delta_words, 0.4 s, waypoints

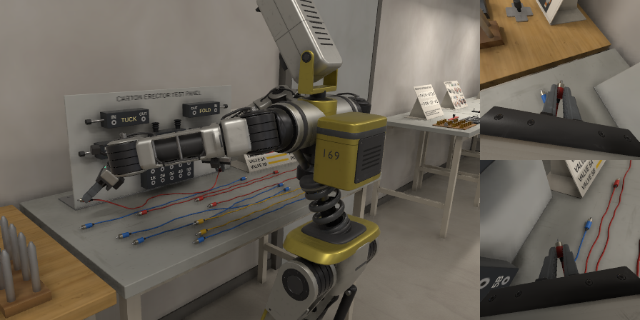R -69 456 1511, 11 72 69, 99 0 -16, 13. L -451 437 1118, -69 71 -14, -19 0 98, 12. Base. Camera 526, 1 27 96, 100 -2 0

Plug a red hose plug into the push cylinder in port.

R left 65 up 4 near 86 tipnear 1 ccw 25 close 13 L right 49 up 53 away 32 cw 25 close 12
